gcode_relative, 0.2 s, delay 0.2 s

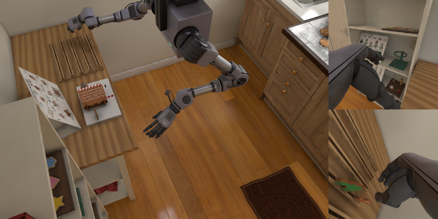R 484 -706 171, 1 -59 -81, 100 2 0, 23, tips 15 28 124, 22 66 125, 5 66 125, -11 40 66, -27 38 59. L 297 301 244, 63 -29 -72, -63 -74 -25, 96, tips 15 12 123, 26 -105 124, 5 -106 125, -16 -106 122, -40 -102 103. Base. Camera 519 1028 1425, -22 -54 -81, -92 39 -1

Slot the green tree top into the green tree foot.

T1 G91 G1 X-0.6 Y0.5 Z-1.3 A0.0 B0.0 C0.0 S23.2
